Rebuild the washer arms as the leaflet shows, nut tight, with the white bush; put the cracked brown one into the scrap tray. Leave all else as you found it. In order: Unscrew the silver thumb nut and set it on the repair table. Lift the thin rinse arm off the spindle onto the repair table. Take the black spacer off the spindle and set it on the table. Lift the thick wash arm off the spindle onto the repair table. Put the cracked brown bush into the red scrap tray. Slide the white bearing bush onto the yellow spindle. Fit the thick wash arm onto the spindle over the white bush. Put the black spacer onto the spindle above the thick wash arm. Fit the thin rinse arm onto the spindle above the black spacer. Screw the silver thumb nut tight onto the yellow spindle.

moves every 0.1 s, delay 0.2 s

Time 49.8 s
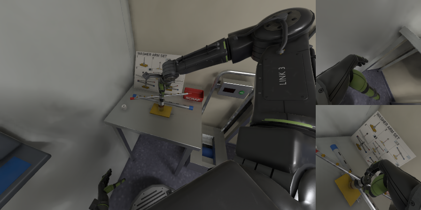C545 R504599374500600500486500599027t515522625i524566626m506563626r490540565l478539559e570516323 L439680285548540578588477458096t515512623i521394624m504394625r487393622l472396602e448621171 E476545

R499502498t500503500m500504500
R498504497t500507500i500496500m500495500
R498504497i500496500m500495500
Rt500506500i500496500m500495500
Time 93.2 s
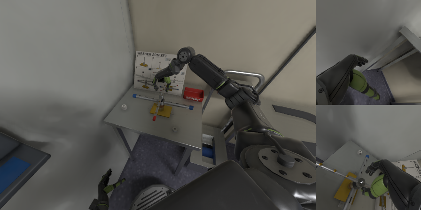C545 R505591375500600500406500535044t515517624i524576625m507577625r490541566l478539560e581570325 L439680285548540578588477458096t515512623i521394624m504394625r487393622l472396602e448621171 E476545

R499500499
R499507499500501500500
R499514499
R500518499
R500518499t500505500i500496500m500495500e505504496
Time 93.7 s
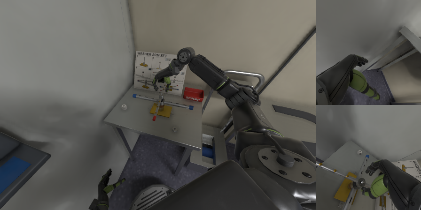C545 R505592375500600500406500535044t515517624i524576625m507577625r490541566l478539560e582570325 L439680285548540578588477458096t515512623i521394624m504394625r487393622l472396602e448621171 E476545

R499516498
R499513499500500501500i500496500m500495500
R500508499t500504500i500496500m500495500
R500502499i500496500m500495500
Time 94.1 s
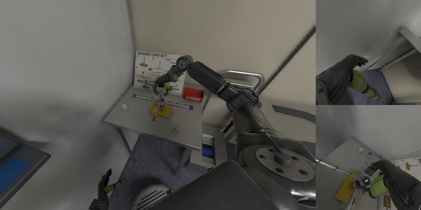C545 R504600375500600500407500536038t515521624i524573625m507573625r490541566l478539560e583573323 L439680285548540578588477458096t515512623i521394624m504394625r487393622l472396602e448621171 E476545

Rt500503500i500496500m500495500
Rt500503500i500496500m500495500
Rt500499500i500496500m500499500
Ri500496500
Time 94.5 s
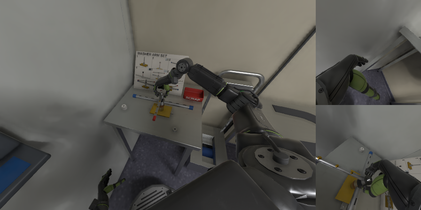C545 R505603375499600500407500536030t515524624i524569625m507568625r490541566l478539560e584574323 L439680285548540578588477458096t515512623i521394624m504394625r487393622l472396602e448621171 E476545

Ri500496500
Ri500496500
Rt500504500i499500500m500498499
R500499498t501510498i499497499m499494498r500500498l501501498
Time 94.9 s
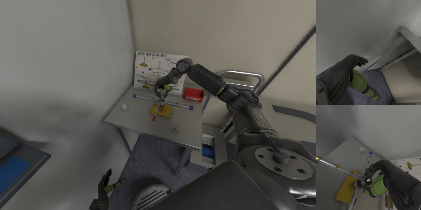C545 R504603375499600500407500536028t515523624i524565625m507567626r490541566l478539560e584574323 L439680285548540578588477458096t515512623i521394624m504394625r487393622l472396602e448621171 E476545

Rt501510498r500500497
Rt501511498i499495499m500494498l501501497
R500498499t501512497i499494498m500493497r500500497l501500497
Rt500513497i499493498m500492497r500500497
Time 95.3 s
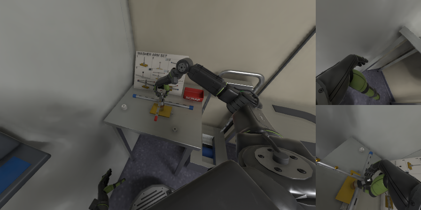C545 R505603374499600500407500536025t515525624i524564625m506566625r490541565l479539558e584574323 L439680285548540578588477458096t515512623i521394624m504394625r487393622l472396602e448621171 E476545

R500494499t500515497i499492498m500490497l500500498
R500486499t501517496i499491498r500500497l500500498
R500476499t501518495i499490497m499489496l500500498
R500470499t501520494i498489496m499488495r500501497l500501498
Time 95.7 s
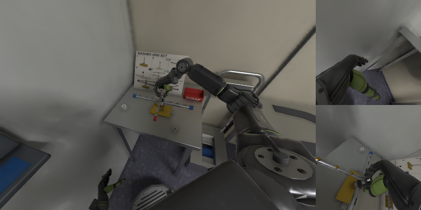C545 R505602374500600500407500536024t515526624i524564625m506566625r490541561l479540555e584574323 L439680285548540578588477458096t515512623i521394624m504394625r487393622l472396602e448621171 E476545

R501464498500502500500r500501497l500501498
R502459496500506499500i498491497l500501498
R505455492500511499500r500501498
R511453488500514500500
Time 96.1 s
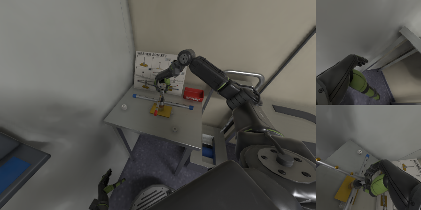C545 R505591374499600500407499537024t515526624i524563625m506566625r490541558l479540553e582570324 L439680285548540578588477458096t515512623i521394624m504394625r487393622l472396602e448621171 E476545

R517455481500515500500
R522461473500517499500
R522475468500517499500
R518492465500517500500
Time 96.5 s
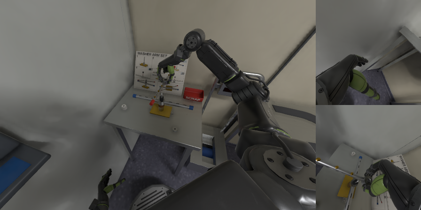C545 R510572370500600500416500554024t515526624i523563625m506566625r490542556l478541551e586562324 L439680285548540578588477458096t515512623i521394624m504394625r487393622l472396602e448621171 E476545

R509510466500517500500
R498524471499517499500
R488534479499517499500e501506498
R481537486500518500500e494510504
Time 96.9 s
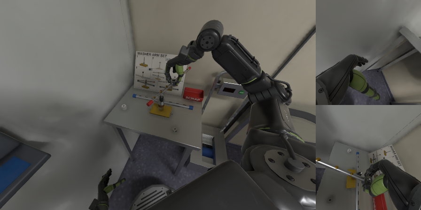C545 R517568356500600501432499573024t515526624i523563625m506566625r490542556l478541551e595559318 L438680285548540578588477458096t515512623i521394624m504394625r487393622l472396602e448621171 E476545

R478538490500518500500
R478538493500518499500
R478538496500518499500
R478539497500518500500
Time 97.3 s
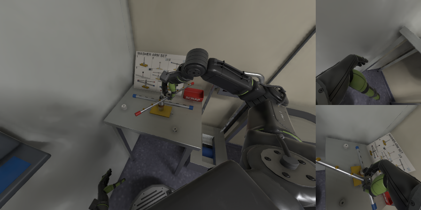C545 R511584349500600500453500588024t515526624i523563625m506566625r490542556l478541551e593564319 L439680285548540578588477458096t515512623i521394624m504394625r487393622l472396602e448621171 E476545

R478541498500518500500
R479543499501517499500
R480546499501517499500
R483548500500516500500
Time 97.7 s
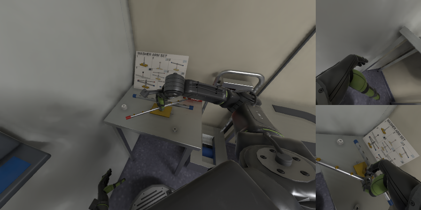C545 R502602348500600499478500598024t515526624i523563625m506566625r490542556l478541551e581574324 L439680285548540578588477458096t515512623i521394624m504394625r487393622l472396602e448621171 E476545

R487546500500514500500e480523497
R492541500501511500500e486518496
R496532500501508500500t500521494r499501499l500501499
R499523499
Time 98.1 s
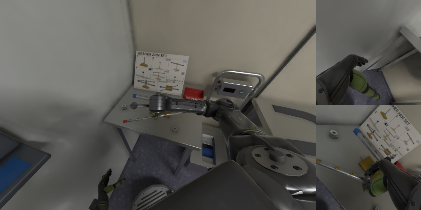C545 R494623348500600499502501600024t515526624i523563625m506566625r490542556l478541551e570585324 L439680285548540578588477458096t515512623i521394624m504394625r487393622l472396602e448621171 E476545

R500514499500501500500t500511498i500495499m500494498
R500506499t501500500i500500501m500499500r501499501l500499501
Rt501498500i500502500m500502500
R500499499t501496500i500504500m500504500
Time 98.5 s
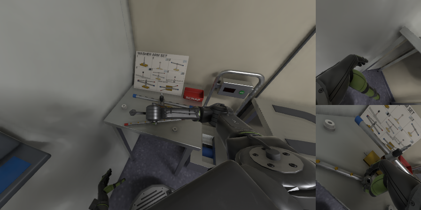C545 R493634348500600500509500600024t514525624i524563625m506566625r490543556l478542551e567590322 L439680285548540578588477458096t515512623i521394624m504394625r487393622l472396602e448621171 E476545

Rt500491499i500512499m500510499r500499502l501500501
Rt500492500i500512500r500498503l501500503
Rt500496500i500508500m500506500r499499506l501499503
Rr499500504l501498504
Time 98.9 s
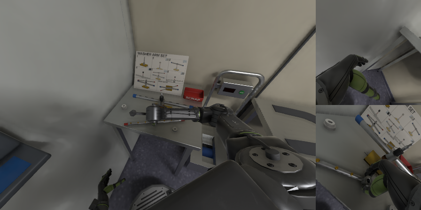C545 R493634348500600500509500600034t515521624i524568625m506570625r491541557l478541552e567591322 L439680285548540578588477458096t515512623i521394624m504394625r487393622l472396602e448621171 E476545

R501499500r500499503l500499505
Rt500501500r500500502
Rr500500502
Rr500500502
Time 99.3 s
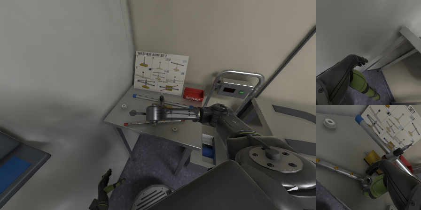C545 R493634348500600500509500600045t515516624i524576625m506577625r490540562l479539556e567591322 L439680285548540578588477458096t515512623i521394624m504394625r487393622l472396602e448621171 E476545

Rr500500502l500500501
hold
R500498500
R501488500500500501500
R505476500501501502500
R517468501501502505500
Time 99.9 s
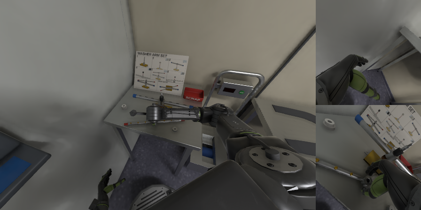C545 R493634349500600500509500600044t515517624i524576625m506576625r490540566l478539560e568591322 L439680285548540578588477458096t515512623i521394624m504394625r487393622l472396602e448621171 E476545

R528465504501503509500t500501500
R535463509501503512500t501506499i500497500m500497499l501500499e548475489
R536462514502504514500t500504500m500496500l501500500e550471485
R531462522502505515500t500508499i500497500m500496499l501500499
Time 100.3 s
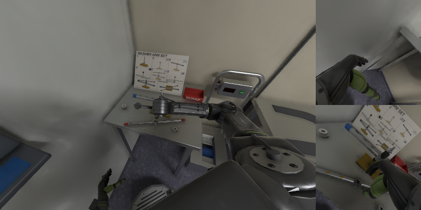C545 R500622350493600501512500599044t515517624i524576625m506576625r490540566l478539560e577586322 L439680285548540578588477458096t515512623i521394624m504394625r487393622l472396602e448621171 E476545

R523464529502504515500t500500501i500499500m500499500l500500501
R511467537502504514500t500506499i500496499m500497499l500500499
R501473539502504512500t500497500i500501500m500500501l500500501
R494483533502503508500i500501500
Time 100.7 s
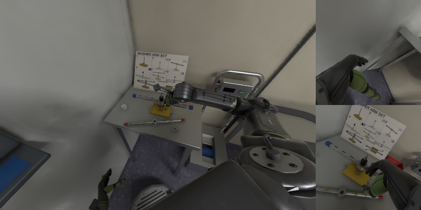C545 R512606359472596505517500598034t515524624i524573625m506572625r490540566l479539559e595574315 L438680285548540578588477458096t515512623i521394624m504394625r487393622l472396602e447621171 E476545

R491493524501502505500
R493498512501501503500
R497499503
hold
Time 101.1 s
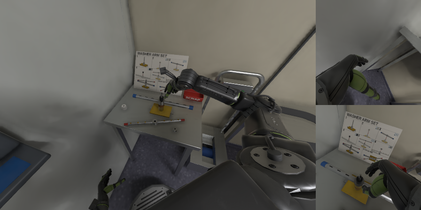C545 R511598373460591508522500598036t515521624i524573625m506572625r490540566l479539560e594573316 L439680285548540578588477458096t515512623i521394624m504394625r487393622l472396602e448621171 E476545

hold
hold
hold
hold
